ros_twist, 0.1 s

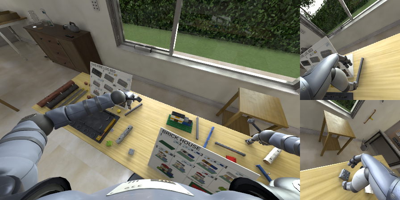R 356 -693 38, 0 1 -100, 32 -95 0, 54, tips 15 12 124, 23 81 125, 6 81 125, -10 40 66, -21 39 60. L 563 132 168, 0 0 -100, -99 11 0, 54, tips 15 -12 124, 24 -81 126, 6 -81 125, -10 -40 66, -21 -39 60. Base. Head 0 52. Camera 126 0 764, 62 0 -78, 0 -100 0

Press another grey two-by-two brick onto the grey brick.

right_twist: {linear: {x: 0.000, y: 0.013, z: -0.052}, angular: {x: -0.04, y: 0.00, z: -0.04}}
right_gripper: {position: 0.037}
right_thumb: {thumb_x: -0.001, thumb_y: 0.066, thumb_z: 0.000}
right_index: {index_x: 0.000, index_y: -0.060, index_z: 0.000}
right_middle: {middle_x: 0.000, middle_y: -0.061, middle_z: 0.000}
right_ring: {ring_x: 0.000, ring_y: 0.000, ring_z: 0.000}
right_little: {little_x: 0.000, little_y: 0.000, little_z: 0.000}
left_twist: {linear: {x: 0.000, y: 0.000, z: 0.000}, angular: {x: 0.00, y: 0.00, z: 0.00}}
left_gripper: {position: 0.054}
left_thumb: {thumb_x: 0.000, thumb_y: 0.000, thumb_z: 0.000}
left_index: {index_x: 0.000, index_y: 0.000, index_z: 0.000}
left_middle: {middle_x: 0.000, middle_y: 0.000, middle_z: 0.000}
left_ring: {ring_x: 0.000, ring_y: 0.000, ring_z: 0.000}
left_little: {little_x: 0.000, little_y: 0.000, little_z: 0.000}
cmd_vel: {linear: {x: 0.000, y: 0.000}, angular: {z: 0.00}}
head: {pan: 0.00, tilt: 0.00}
